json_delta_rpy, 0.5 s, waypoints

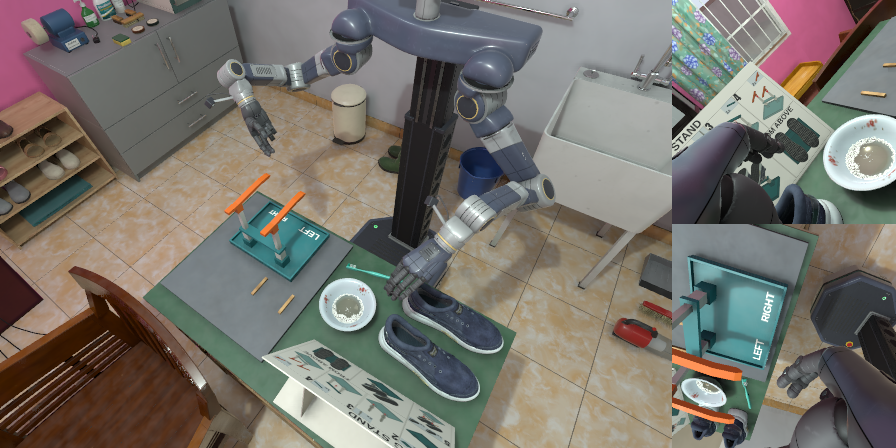R 417 -291 287, 31 94 -13, -13 -10 -99, 60, tips 15 10 125, 23 86 127, 6 83 126, -10 39 75, -21 38 63. L 522 289 203, 24 -9 -97, -91 33 -26, 96, tips 15 12 123, 21 -103 125, 4 -107 125, -12 -107 122, -28 -105 102. Base. Camera 954 458 1039, -45 -40 -80, -62 78 -5

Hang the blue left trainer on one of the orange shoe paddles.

{"right": {"grip": 1.00, "thumb": {"thumb_x": 0.0, "thumb_y": -22.0, "thumb_z": -2.0}, "index": {"index_x": -1.7, "index_y": 19.9, "index_z": -3.1}, "middle": {"middle_x": -2.7, "middle_y": 24.2, "middle_z": -1.2}, "ring": {"ring_x": -2.7, "ring_y": 67.9, "ring_z": 47.1}, "little": {"little_x": -6.8, "little_y": 65.1, "little_z": 40.3}}, "left": {"position": {"x": 0.0, "y": 0.0, "z": -0.1}, "thumb": {"thumb_x": 0.9, "thumb_y": 0.6, "thumb_z": -0.7}, "index": {"index_x": 0.0, "index_y": -2.5, "index_z": -0.6}, "middle": {"middle_x": -0.1, "middle_y": -0.2, "middle_z": 0.0}, "ring": {"ring_x": 0.2, "ring_y": 0.6, "ring_z": -0.2}, "little": {"little_x": 0.1, "little_y": -0.3, "little_z": -0.1}}, "base": {"forward": -0.2, "left": 0.1, "turn_left": 0.0}}
